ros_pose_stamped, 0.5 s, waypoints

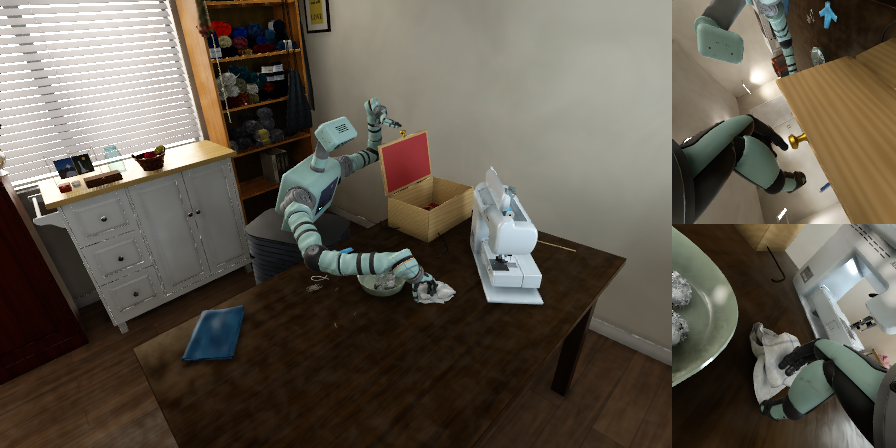R 675 -371 24, 4 -3 -100, 57 82 -1, 46, tips 13 10 104, 18 69 105, 3 69 105. L 404 335 413, 93 -8 -37, 4 99 -11, 22, tips 13 -15 104, 13 -63 105, 5 -37 62. Base. Camera 852 -1369 845, -38 80 -47, 92 39 -8
right_pose: {position: {x: 0.6750, y: -0.3715, z: 0.0236}, orientation: {x: 0.297, y: 0.954, z: -0.010, w: 0.023}}
right_gripper: {position: 0.0461}
right_thumb: {thumb_x: 0.0127, thumb_y: 0.0100, thumb_z: 0.1042}
right_index: {index_x: 0.0180, index_y: 0.0687, index_z: 0.1054}
right_middle: {middle_x: 0.0031, middle_y: 0.0688, middle_z: 0.1050}
left_pose: {position: {x: 0.4042, y: 0.3350, z: 0.4132}, orientation: {x: -0.014, y: 0.826, z: -0.058, w: 0.560}}
left_gripper: {position: 0.0223}
left_thumb: {thumb_x: 0.0128, thumb_y: -0.0151, thumb_z: 0.1041}
left_index: {index_x: 0.0127, index_y: -0.0633, index_z: 0.1051}
left_middle: {middle_x: 0.0054, middle_y: -0.0366, middle_z: 0.0624}
base: {forward: 0.0000, left: 0.0000, turn_left: 0.000}

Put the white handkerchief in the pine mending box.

right_pose: {position: {x: 0.6750, y: -0.3717, z: 0.0144}, orientation: {x: 0.297, y: 0.954, z: -0.011, w: 0.024}}
right_gripper: {position: 0.0463}
right_thumb: {thumb_x: 0.0128, thumb_y: 0.0098, thumb_z: 0.1042}
right_index: {index_x: 0.0180, index_y: 0.0689, index_z: 0.1054}
right_middle: {middle_x: 0.0032, middle_y: 0.0687, middle_z: 0.1051}
left_pose: {position: {x: 0.4043, y: 0.3351, z: 0.4131}, orientation: {x: -0.014, y: 0.826, z: -0.058, w: 0.560}}
left_gripper: {position: 0.0220}
left_thumb: {thumb_x: 0.0129, thumb_y: -0.0151, thumb_z: 0.1039}
left_index: {index_x: 0.0126, index_y: -0.0632, index_z: 0.1050}
left_middle: {middle_x: 0.0054, middle_y: -0.0366, middle_z: 0.0619}
base: {forward: 0.0001, left: 0.0001, turn_left: 0.000}
